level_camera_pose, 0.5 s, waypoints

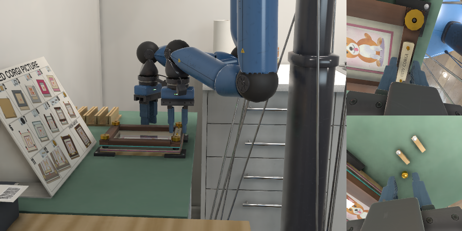R -80 378 1512, 0 100 0, 56 0 83, 30. L 15 361 1351, 1 100 -1, 100 -1 -8, 28. Base. Camera 418, 0 23 97, 100 0 0
R480594628500600500556500583030 L504590588501600499600499492028 B500500500

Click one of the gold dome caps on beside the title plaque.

R480601628500600500556500583007 L499581579500600500599500515070
